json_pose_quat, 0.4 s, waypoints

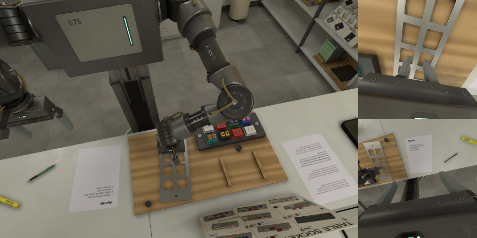R 367 -203 428, 0 0 -100, 0 -100 0, 110. L 365 141 62, 0 1 -100, -13 -99 -1, 32. Base. Camera 745 130 935, -54 7 -84, 20 98 -4
{"right": {"position": [0.367, -0.203, 0.428], "rotation": [0.000, -1.000, 0.000, 0.000], "gripper": 0.110}, "left": {"position": [0.365, 0.141, 0.062], "rotation": [0.004, -0.998, 0.065, 0.002], "gripper": 0.032}, "base": [0.000, 0.000, 0.000]}

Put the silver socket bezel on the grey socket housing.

{"right": {"position": [0.367, -0.202, 0.428]}, "left": {"position": [0.365, 0.142, 0.024], "rotation": [-0.002, -0.998, 0.066, -0.001]}}
